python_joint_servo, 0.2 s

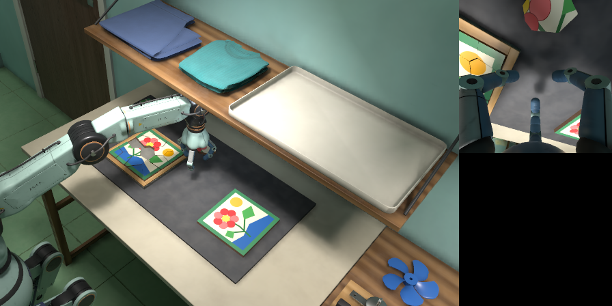R joints 22 45 31 5 91 69, 630 -229 49, 0 0 -100, 0 -100 0, 59, tips 0 -38 139, 32 19 139, -33 19 139. Torso joints 13. Base. Camera -204 -1011 1178, 58 44 -69, 66 -75 7
arm.servo_j([0.378, 0.790, 0.545, 0.089, 1.583, 1.200])
arm.gripper.move(0.059)
arm.move_thumb(0.000, -0.038, 0.139)
arm.move_index(0.032, 0.019, 0.139)
arm.move_middle(-0.033, 0.019, 0.139)
torso.move(0.013)
base.move(0.000, 0.000, 0.000)

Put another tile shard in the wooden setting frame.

arm.servo_j([0.375, 0.802, 0.524, 0.087, 1.594, 1.205])
arm.move_index(0.033, 0.019, 0.139)
arm.move_middle(-0.033, 0.018, 0.139)
base.move(0.025, 0.009, 0.000)
